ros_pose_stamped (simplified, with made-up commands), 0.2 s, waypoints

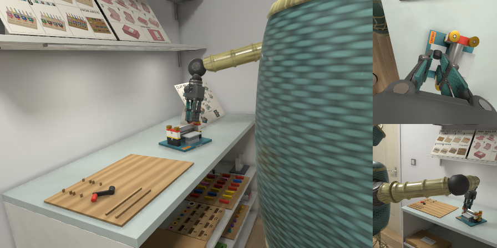R 775 -255 140, -1 23 -97, 100 4 0, 19. Base. Camera -102 480 395, 76 -60 -24, -63 -77 -7
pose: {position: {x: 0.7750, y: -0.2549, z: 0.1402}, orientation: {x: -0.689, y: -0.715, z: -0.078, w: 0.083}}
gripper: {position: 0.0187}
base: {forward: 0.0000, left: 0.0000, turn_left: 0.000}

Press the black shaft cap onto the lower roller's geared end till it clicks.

pose: {position: {x: 0.7975, y: -0.3010, z: 0.1418}, orientation: {x: -0.675, y: -0.713, z: -0.133, w: 0.138}}
gripper: {position: 0.0003}
